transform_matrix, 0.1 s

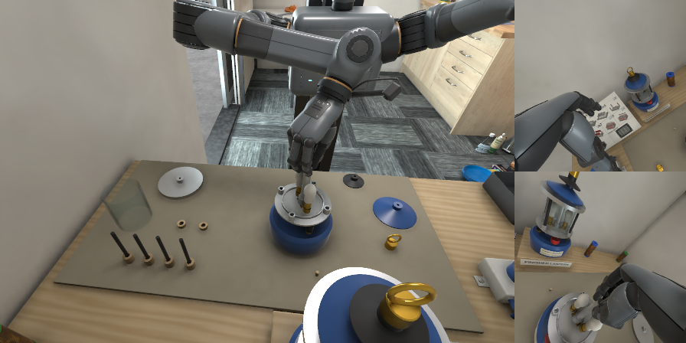R 548 -105 225, 2 0 -100, 70 -72 1, 8, tips 15 35 123, 25 59 125, 6 59 125, -14 43 56. L 611 120 500, -1 0 -100, -100 0 1, 96, tips 17 13 122, 29 -106 123, 6 -107 125, -18 -107 121. Base. Camera 952 -176 562, -75 -7 -66, -8 100 -2
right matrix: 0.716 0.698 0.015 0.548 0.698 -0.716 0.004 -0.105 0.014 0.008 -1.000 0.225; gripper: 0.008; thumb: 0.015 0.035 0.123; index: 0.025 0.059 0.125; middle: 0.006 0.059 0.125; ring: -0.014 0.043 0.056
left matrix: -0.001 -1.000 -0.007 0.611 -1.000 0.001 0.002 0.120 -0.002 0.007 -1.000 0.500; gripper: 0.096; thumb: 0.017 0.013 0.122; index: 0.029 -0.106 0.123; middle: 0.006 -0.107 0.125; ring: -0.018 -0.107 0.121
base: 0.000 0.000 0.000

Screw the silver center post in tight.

right matrix: 0.722 0.692 0.005 0.548 0.692 -0.722 -0.003 -0.105 0.002 0.006 -1.000 0.225; gripper: 0.010; thumb: 0.015 0.033 0.123; index: 0.025 0.060 0.125; middle: 0.006 0.061 0.125; ring: -0.013 0.043 0.056
left matrix: -0.001 -1.000 -0.007 0.610 -1.000 0.001 0.001 0.119 -0.001 0.007 -1.000 0.500
